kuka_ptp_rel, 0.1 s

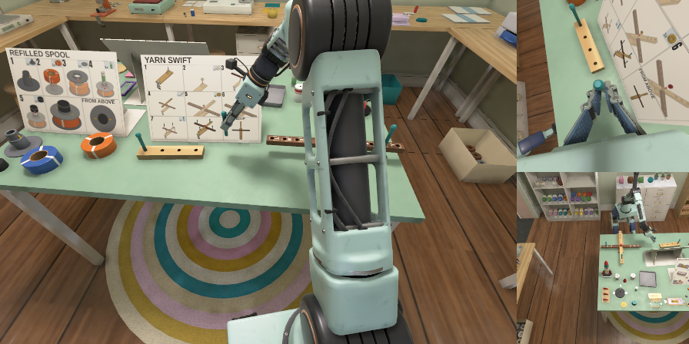R joints 1 37 -2 81 39 60 84, 643 121 138, 16 52 -84, 96 -28 0, 11. Torso joints 262. Base. Camera -2 122 598, 67 -11 -74, -16 -99 0

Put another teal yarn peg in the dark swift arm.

PTP_REL {A1 2.49, A2 -0.18, A3 -0.18, A4 0.17, A5 0.12, A6 1.39, A7 -2.81}
GRIP(0.0)
